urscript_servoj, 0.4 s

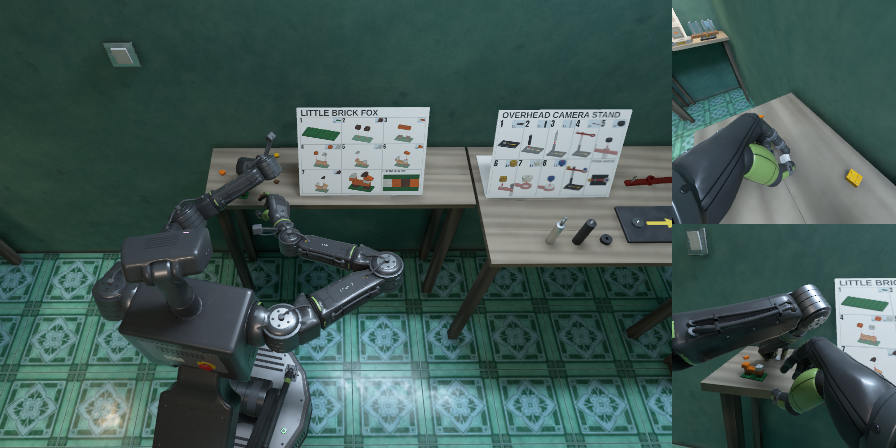R joints 83 50 -97 130 1 -47 125, 475 -20 846, 33 69 -64, 89 0 46, 16, tips 15 25 124, 15 69 125, 6 44 74, -10 40 66, -22 39 60. L joints 73 -7 -58 50 6 -109 134, 660 60 797, 51 -1 -86, -1 -100 0, 3, tips 14 -32 124, 16 -58 125, 6 -44 69, -10 -40 61, -21 -40 55. Torso joints 221. Base. Camera -354 -431 2108, 54 10 -84, 19 -98 0
servoj([1.4555, 0.8695, -1.6940, 2.2767, 0.0249, -0.8151, 2.1776]) # right
rq_move(213) # right
set_thumb([0.015, 0.025, 0.124]) # right
set_index([0.015, 0.069, 0.125]) # right
set_middle([0.006, 0.044, 0.074]) # right
set_ring([-0.010, 0.040, 0.066]) # right
set_little([-0.022, 0.039, 0.060]) # right
servoj([1.2827, -0.1259, -1.0091, 0.8790, 0.1113, -1.9073, 2.3373]) # left
rq_move(246) # left
set_thumb([0.014, -0.032, 0.124]) # left
set_index([0.016, -0.058, 0.125]) # left
set_middle([0.006, -0.044, 0.069]) # left
set_ring([-0.010, -0.040, 0.061]) # left
set_little([-0.021, -0.040, 0.055]) # left
set_torso([0.221])
set_base([0.000, 0.000, 0.0000])

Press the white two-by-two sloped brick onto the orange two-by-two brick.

servoj([1.4571, 0.8713, -1.6937, 2.2781, 0.0268, -0.8146, 2.1773]) # right
set_thumb([0.015, 0.024, 0.124]) # right
set_index([0.015, 0.068, 0.126]) # right
set_ring([-0.010, 0.041, 0.065]) # right
set_little([-0.021, 0.039, 0.059]) # right
servoj([1.2814, 0.0776, -1.1318, 1.1926, 0.2880, -1.8047, 2.2022]) # left
rq_move(254) # left
set_thumb([0.016, -0.039, 0.122]) # left
set_index([0.017, -0.052, 0.123]) # left
set_middle([0.006, -0.044, 0.064]) # left
set_ring([-0.009, -0.041, 0.057]) # left
set_little([-0.021, -0.040, 0.052]) # left
